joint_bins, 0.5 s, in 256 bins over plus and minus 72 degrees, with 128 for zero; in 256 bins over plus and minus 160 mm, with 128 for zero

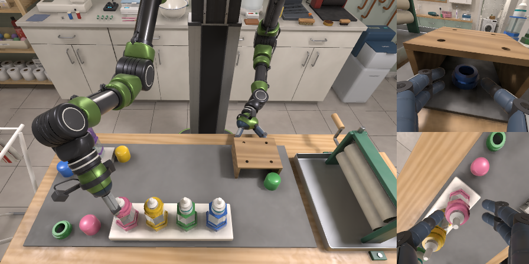R joints 12 44 69 31 -87 128, 741 -309 182, 2 -4 -100, -71 -70 1, 59, tips 0 -39 145, 12 38 147, -12 38 147. L joints -11 -33 107 98 -24 -4, 446 146 31, 96 10 -26, 11 -99 0, 56, tips 0 37 145, 12 -36 147, -12 -36 147. Torso joints 671. Base. Camera 988 -83 734, -66 1 -75, 0 100 2

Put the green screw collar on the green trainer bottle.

137 127 107 117 161 113 121 128 128 128 128 128 128 128 128 128 131 134 125 121 126 135 114 128 128 128 128 128 128 128 128 128 128 128 128 128
